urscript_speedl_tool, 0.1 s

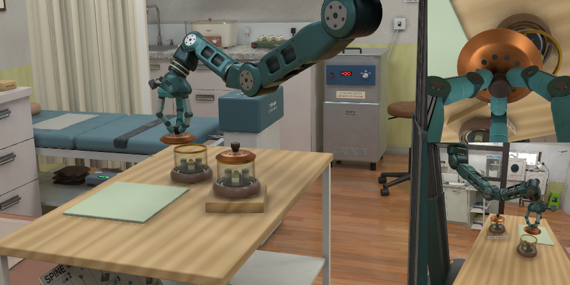R -124 417 1896, 0 100 -1, 94 0 33, 18, tips 0 -16 152, 16 9 152, -15 9 152. Base. Camera 1385, -1 24 97, 100 4 0

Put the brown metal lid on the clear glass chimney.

speedl(in_tool([0.016, 0.042, -0.006, 0.00, 0.00, 0.00]), a=5)
rq_move(250)
set_thumb([0.000, 0.000, 0.000])
set_index([0.000, 0.000, 0.000])
set_middle([0.000, 0.000, 0.000])
set_base([0.000, 0.000, 0.00])
